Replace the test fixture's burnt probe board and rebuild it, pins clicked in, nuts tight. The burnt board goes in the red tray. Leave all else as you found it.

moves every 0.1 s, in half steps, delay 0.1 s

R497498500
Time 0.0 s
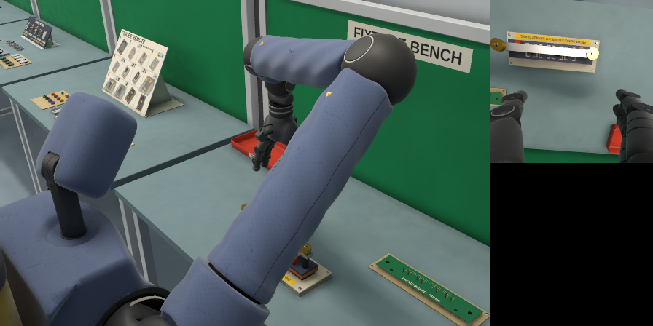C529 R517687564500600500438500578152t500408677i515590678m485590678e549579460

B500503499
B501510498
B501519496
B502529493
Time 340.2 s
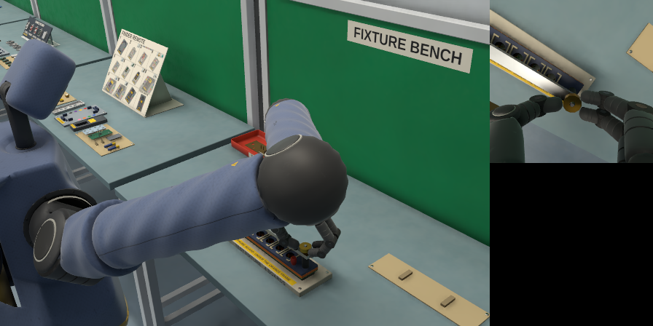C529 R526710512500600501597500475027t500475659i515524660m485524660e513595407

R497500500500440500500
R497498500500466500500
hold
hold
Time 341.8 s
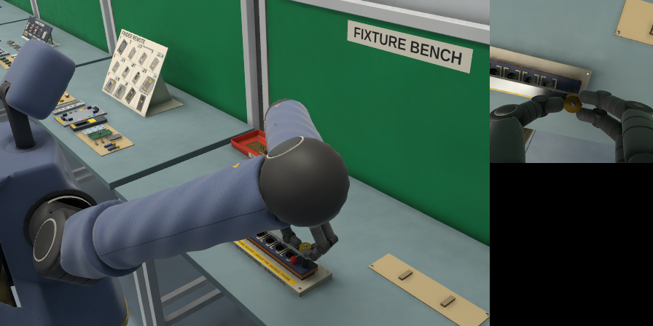C529 R526710512500600501559500419019t500478658i515520660m485519659e514596408

R500496500500596500500i500495498e504510495
R500496500500596500500
R500496500500596500500e504508495
R500496500501598502500
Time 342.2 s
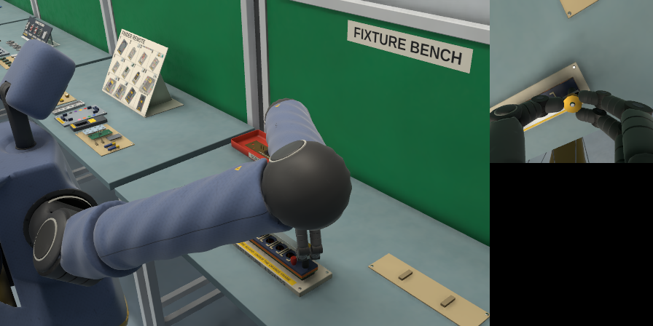C529 R526710513500600501491501400019t500477659i515520660m485518659e515598407

R500496500501598502500e502510493
R499496498500596500500
R499496498500596500500e501510494
R499496498500598500500
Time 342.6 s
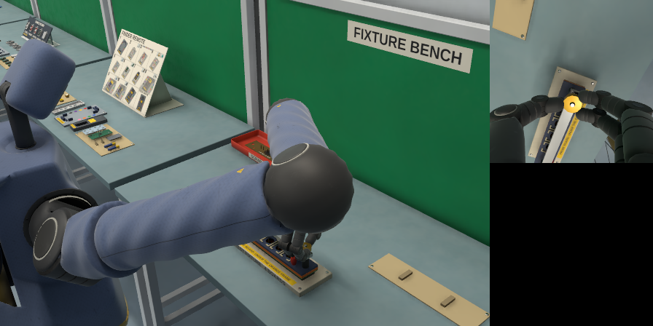C529 R527710513500600501427501431019t500478659i515520660m485518659e516599407

R498496497501598502500e501510492
R498496497501596502500
R498496497500596500500
R496496495500596500500e502512493
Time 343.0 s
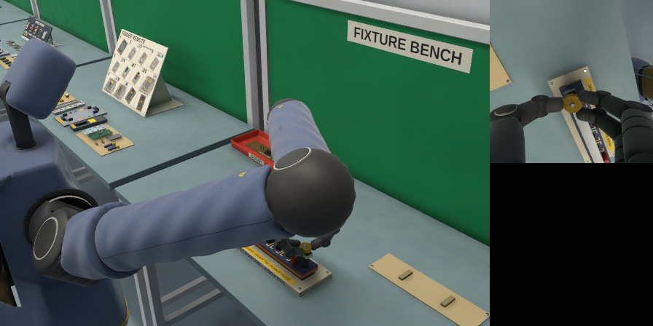C529 R527710513500600501401500488019t500478659i515520660m485518659e516600407

R495496496500598500500
R496496498501598502500t500508497i500495499m500495498e500510493
R496496498501596502500
R494496499500596500500e502510493
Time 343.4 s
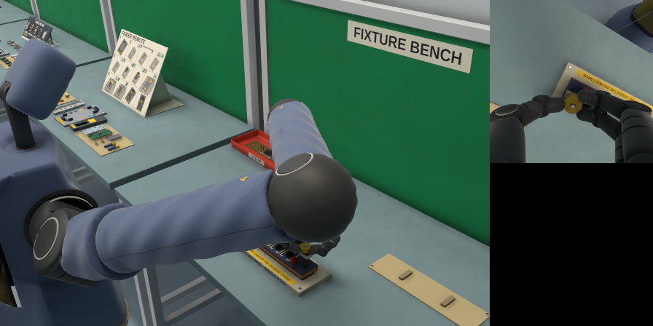C529 R527710512500600501418499557017t500479658i515519660m485519660e516602406

R494496499500596500500
R496496501500598500500e502508496
R496496501501598502500
R496496501501596502500e502508496
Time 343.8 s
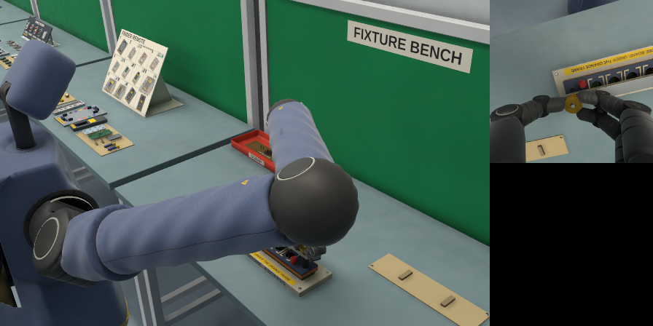C529 R527710512500600501476499597017t500479659i515519660m485519660e517603406

R496498501500596500500
R496496501500596500500e502508496
R496496501500598500500
R497496502500598500500e502508496
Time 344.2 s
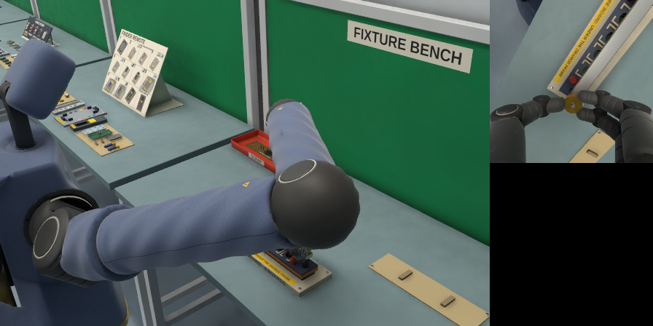C529 R526710512500600501554499584017t500480659i515519660m485519660e518604405

R497496502501594502500m500493497
R497496502501580502500e501508494
R498496501500562500500
R498496501500534500500
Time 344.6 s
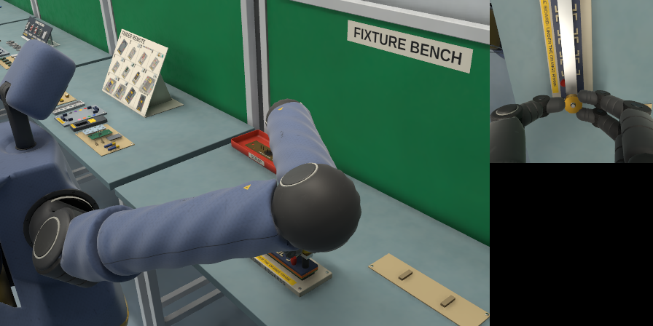C529 R526710512500600501590500543017t500479659i515519660m485519660e518605405

hold
hold
R497496500499496498500t500505497i500496498m500496498
R498496501499494498500t500501499i500499499m500499499
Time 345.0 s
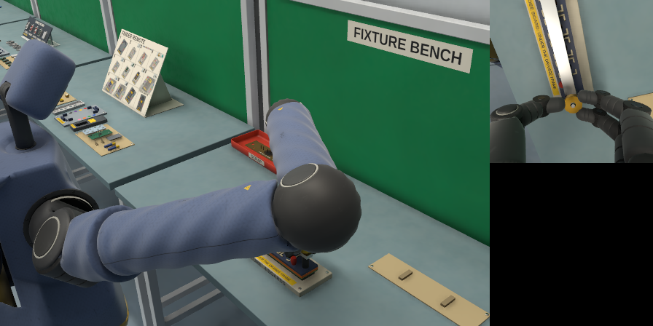C529 R526710512500600501594500535017t500479659i515519660m485519660e518605405

R498496501500488500500t500499500i500501500m500501500
R497496500500480500500t500498500i500502500m500502500
R497496500500464500500t500497500i500504500m500504500
R497494500500446500500t500497500i500504500m500504500e496498498
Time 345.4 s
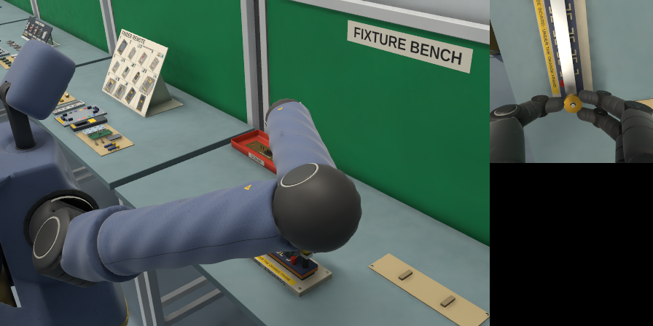C529 R526710512500600501589500546021t500477659i515521661m485520660e518605405

R498494501500426500500t500497500
R498496501499410498500t500499500e498498497
R497498500499404498500
R497498500499404498500e498498497
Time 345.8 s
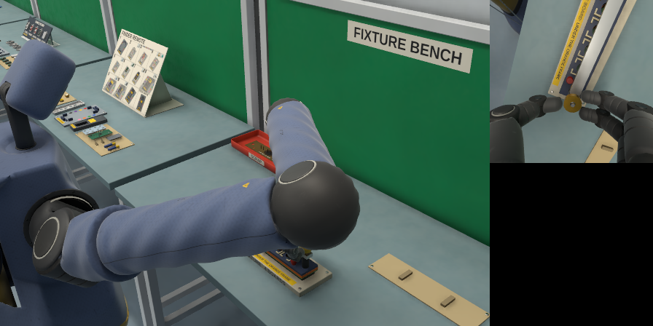C529 R526710512500600501541499591027t500474659i515524661m485524660e517604405

R498498501500404500500
R498496501500402500500e498498497
R500498500499402498500i500500499
R498498501499404498500e499498498
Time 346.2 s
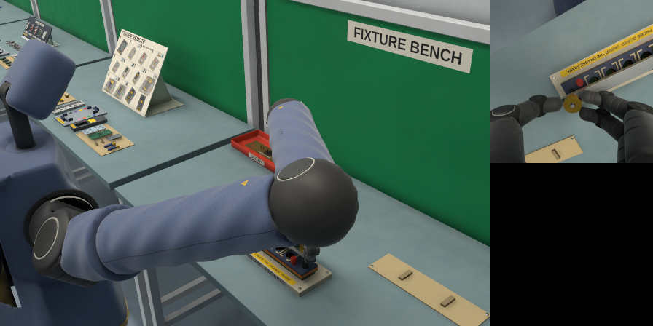C529 R526709512500600501479499598027t500474659i515524661m485524660e517603405

R498498501500404500500
R498496501500404500500e496498495
R498496501499404498500
R497496502500404497500e497496500
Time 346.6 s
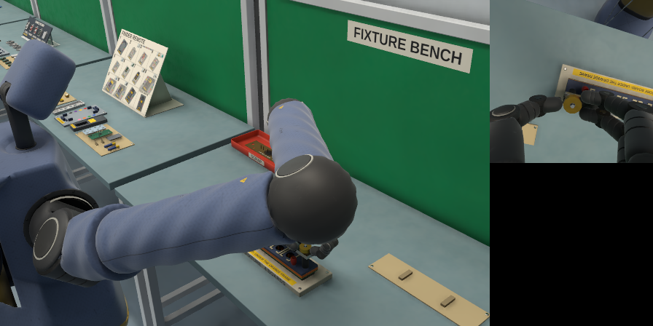C529 R527710512500600500415500552027t500474659i515524660m485524660e516601406

R497498502500404500500
R498496501500402500500e498498497
R498498501499404498500
R497498502500404497500e496498498
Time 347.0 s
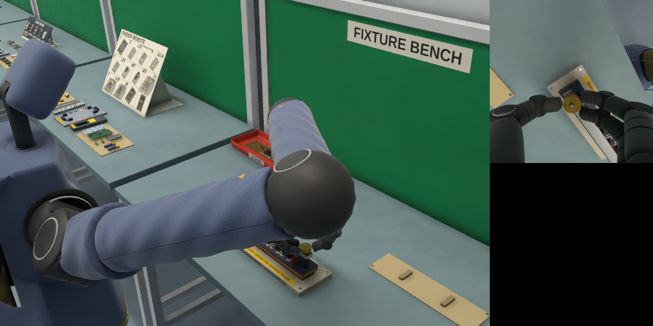C529 R527710512500600500402500482027t500474659i515524660m485524660e516600406

R495498504502404499500
R497496502500402500500e498498497
R498496501499402498500
R497496502499404498500e499496498
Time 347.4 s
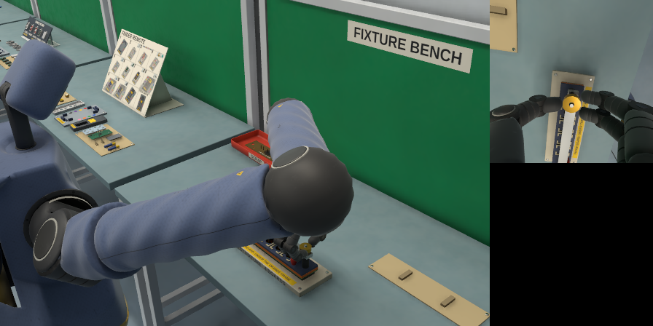C529 R527710512500600501438500421027t500474659i515524660m485524660e515599407

R496498501499404498500
R496496501500404500500e496498495
R496498501500402500500
R496496501502404499500e496500495
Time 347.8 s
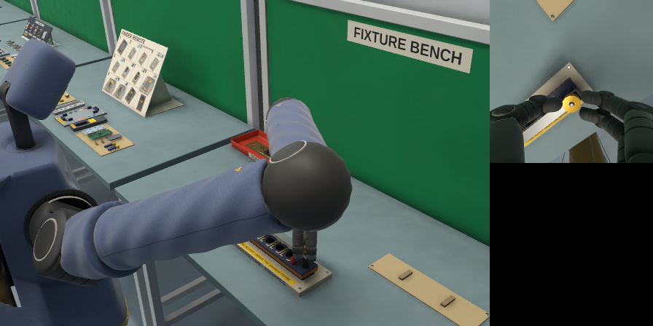C529 R526709512499600500497500400027t500474659i515524660m485524660e515598407

R496498501502404499500
R497496500499404498500e496494498
R497498500499404498500
R497496500499404498500e496498495
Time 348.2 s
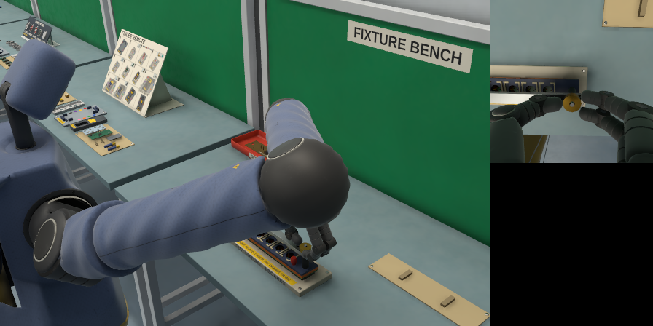C529 R526710512500600500570500429027t500474659i515524660m485524660e514596408

R497498500500402500500
R497498500500406500500e496498495
R497500500500420500500
R497498500500438500500
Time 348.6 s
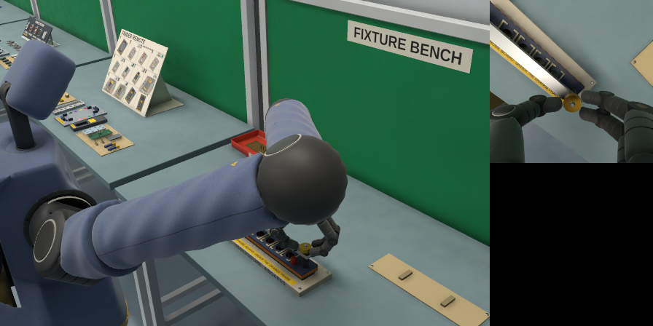C529 R526710512500600501599500489027t500474659i515524660m485524660e513595408

R497498500500468500500
hold
hold
Rt500505500i500495500m500495500
R497498502500506500500
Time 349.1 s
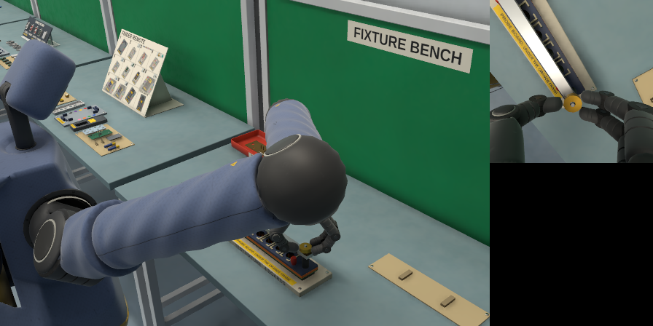C529 R526710512499600501600501503027t500474659i515524660m485524660e513595407

R497498502500512500500t500505500i500495500m500495500
R498498501500520500500t500501498i500498499m500499499e500500497
R498498501500536500500t500506496i500494497m500495497
R497498502499554498500t500509494i500492496m500493496
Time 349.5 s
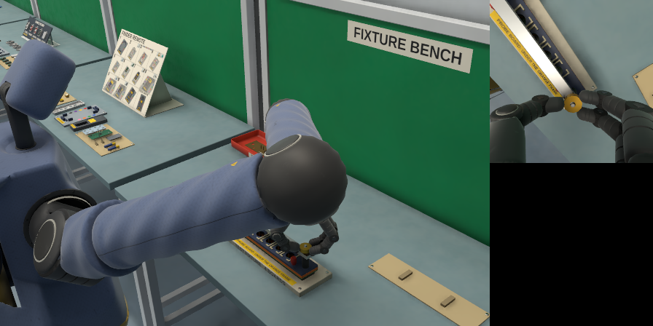C529 R526710512499600501600501494021t500477659i515521660m485520660e513595407

R498498501500574500500t500510494i500492496e502510496
R498496501500590500500t500511494i500491495m500492496
R498494501500596500500t500512493i500490495m500492496e502510493
R498496501500598500500
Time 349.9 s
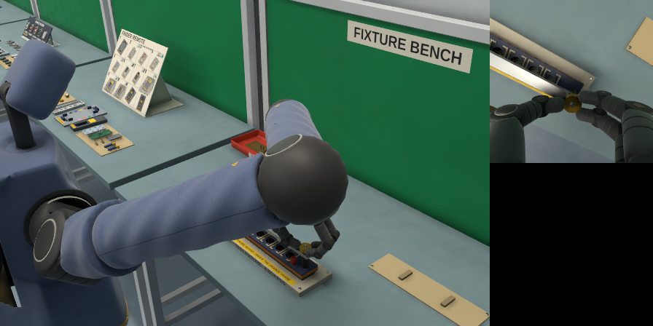C529 R526710512500600500578500438018t500479658i515520659m485518659e514596408

R498494501500596500500t500514493i500488495m500491496e504510492
R500494500500596500500
R500496500500598500500e504510492
R499496498500596500500
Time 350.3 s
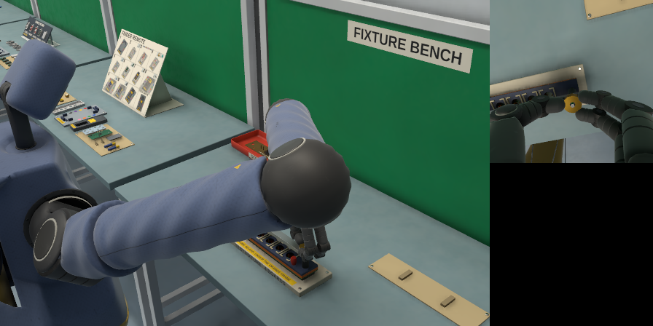C529 R526710513500600500518500402017t500479658i515520659m485517659e515597408

R499494498500596500500e501508492
R499496498501598502500
R499494498501598502500e503512490
R498494497500596500500
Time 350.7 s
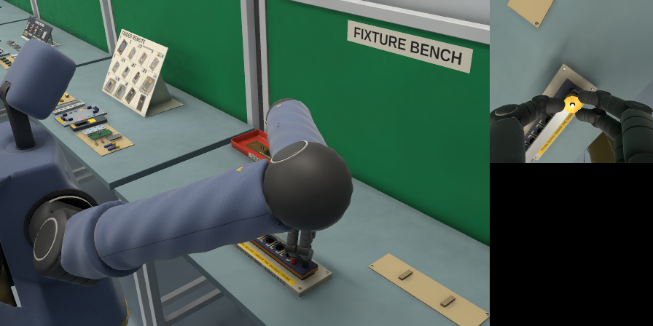C529 R526710513500600500456500410017t500479658i515519659m485517659e515599407

R496496498500596500500e501508494
R496496498500598500500
R496494498500598500500e503512490
R496496498500596500500
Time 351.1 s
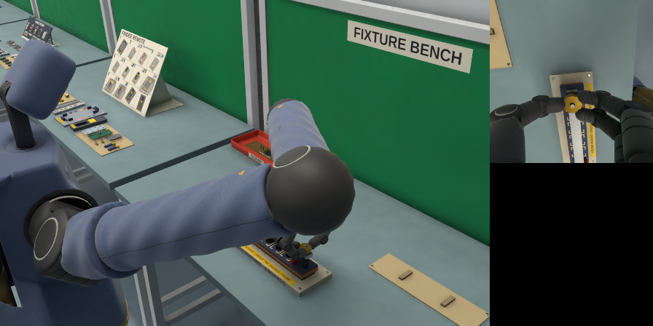C529 R527710512500600500404500471017t500479658i515519659m485517659e516600407

R496496498500596500500e501510492
R495494496501598502500
R493494498501598502500e500510490
R493496498500598500500
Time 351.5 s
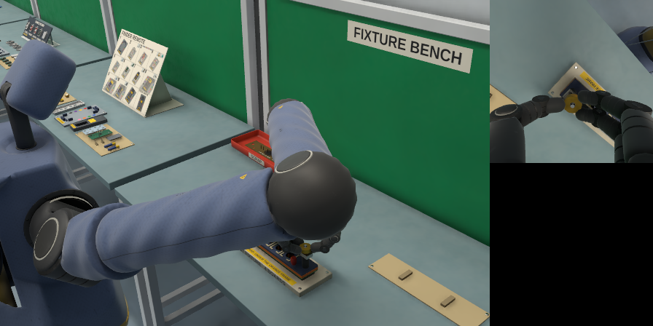C529 R527710512500600501409499541017t500479658i515519659m485518659e516602406

R494494499500596500500e501508494
R494494499500596500500
R494496499500594500500e502510493
R496496501500572500500
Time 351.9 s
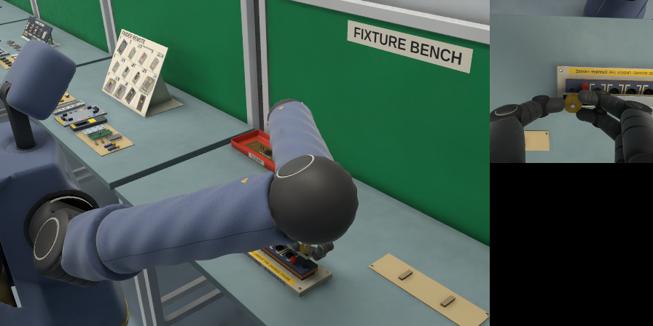C529 R526710512500600500458500591018t500479658i515518659m485520660e517603406

R498496501500548500500i500492496m500486494
R498496501500534500500
R500494503500532500500e501504494
R500494503501532502500
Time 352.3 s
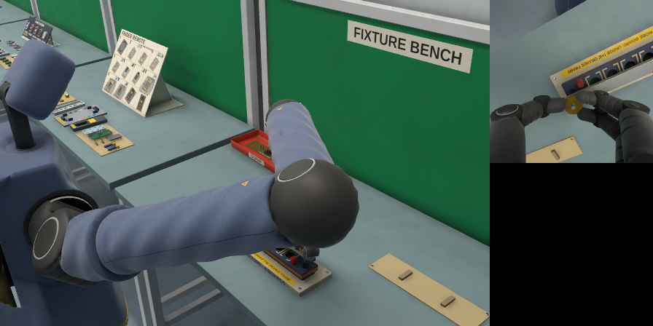C529 R526710511500600500489500599015t500480657i515516659m485520660e517604405

R500496503501532502500t500511494m500487494
R498498501499490498500
hold
R498496501500490500500
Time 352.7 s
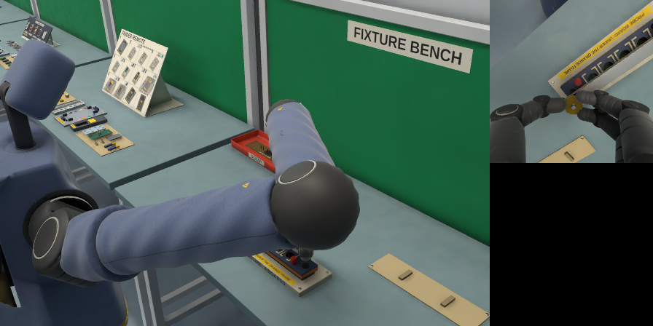C529 R526710511500600500501500600015t500480657i515516659m485520660e518604405

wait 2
Rt500506497i500496498m500493497
Rt500501500i500499500m500499500
Rt500499500i500501500m500501500
Rt500498500i500503500m500502500
Rt500496500i500504500m500503500
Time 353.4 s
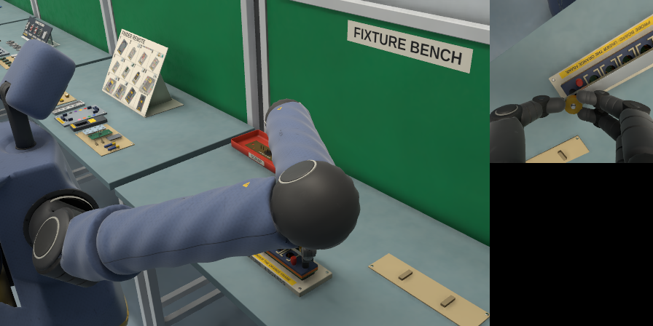C529 R526710511500600500496500600018t500479658i515517659m485521660e518604405

Rt500493500i500508500m500507500
Rt500485502i500518502m500516502
Rt500488502i500515502m500512501
Ri500509502m500507501
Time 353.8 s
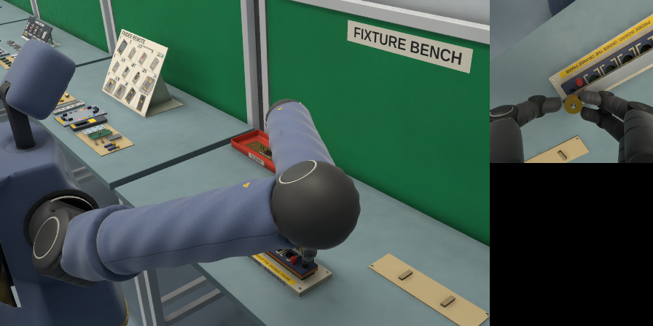C529 R526710511500600500496500600041t500468659i515530660m485532661e518604405

Rm500501500
R496492501
R496482501
R497468500500492500500e483476498
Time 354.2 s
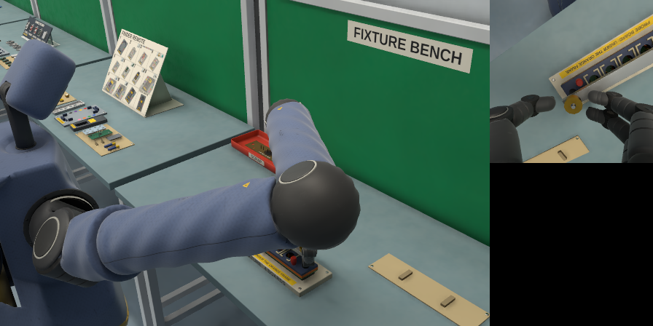C529 R526709511500600501496499600050t500463660i515536662m485536662e517604405

R497456500500476500500e469450499
R494448499499454498500e469454496
R488450494499434498500e476472491
R483454490498420501500e478484484
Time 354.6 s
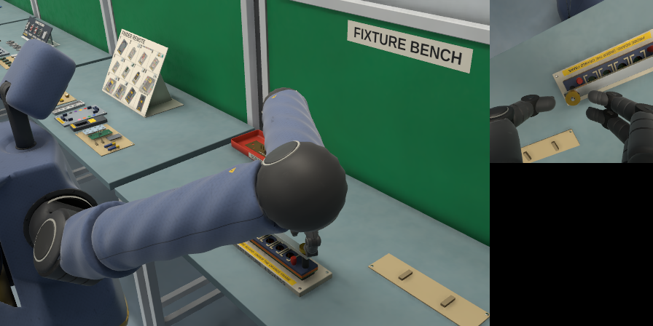C529 R525700511501600500472500596050t500463660i515536662m485536662e511594404

R479456488498412501500e478486481
R474456485499408498500e476486478
R467452480499406498500e473486475
R463448478497404500500e471488472
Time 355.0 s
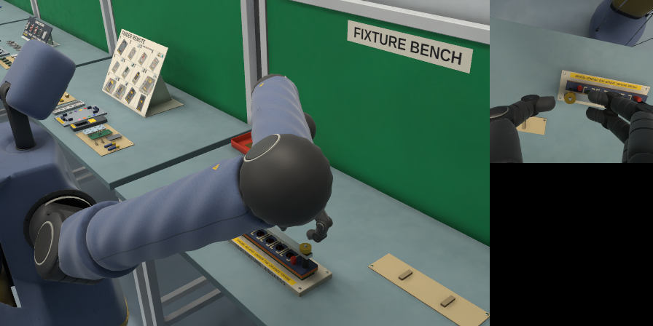C529 R521691508501600501419500558050t500463660i515536662m485536662e505590400

R463450478498404501500e471490472
R467454480498406501500e473492475
R472462483497408500500e478492481
R479472488497414500500e483494488
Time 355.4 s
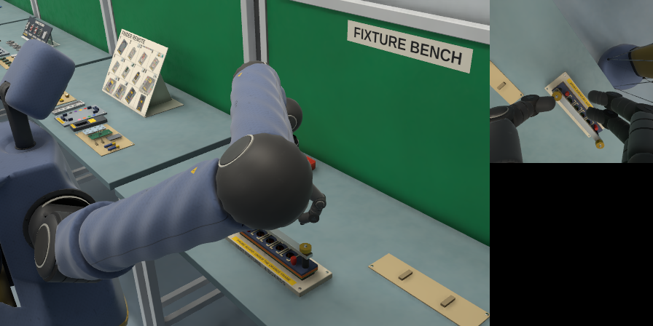C529 R514681503501600501400501491050t500463660i515536662m485536662e499587395

R485480494498422501500e488496491
R490488497498438501500e495500494
R494494499498468501500
R496498501500490500500
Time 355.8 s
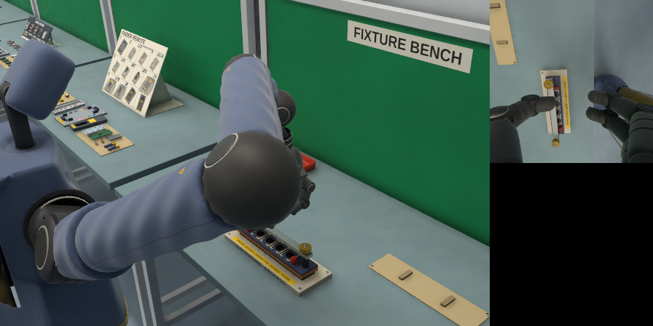C529 R512678502500600500416500445050t500463660i515536662m485536662e497586394

hold
hold
R498496501
hold
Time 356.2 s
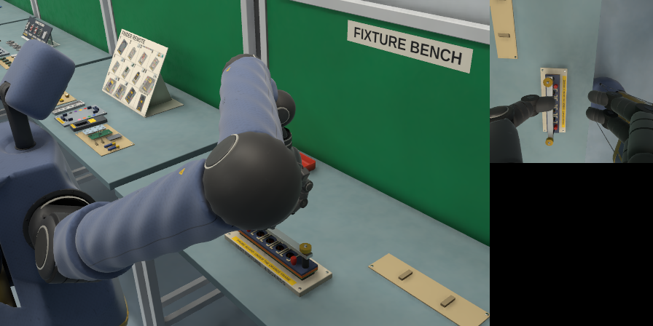C529 R512678502500600500419500442050t500463660i515536662m485536662e497586394

hold
hold
hold
hold
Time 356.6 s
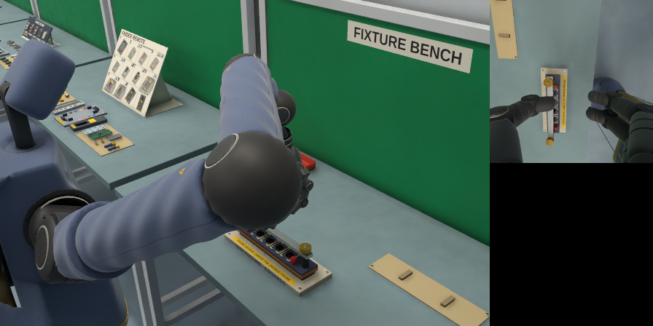C529 R512678502500600500419500442050t500463660i515536662m485536662e497586394

hold
hold
hold
hold
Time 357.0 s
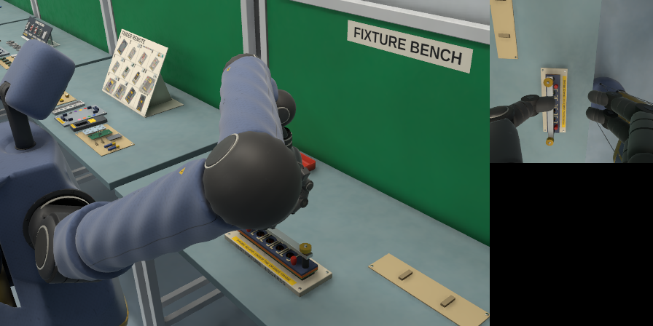C529 R512678502500600500419500442050t500463660i515536662m485536662e497586394

done
